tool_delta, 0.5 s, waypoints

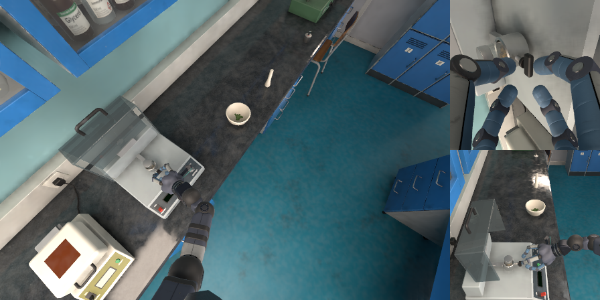R -292 810 194, -68 56 48, -13 55 -82, 32, tips 0 -24 146, 24 0 147, 0 24 147, -23 0 147. Base. Camera 1774, 0 93 36, 100 0 0

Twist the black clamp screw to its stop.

R498499525500500500501t500500500i500500500m500500500r500500500 B500500500
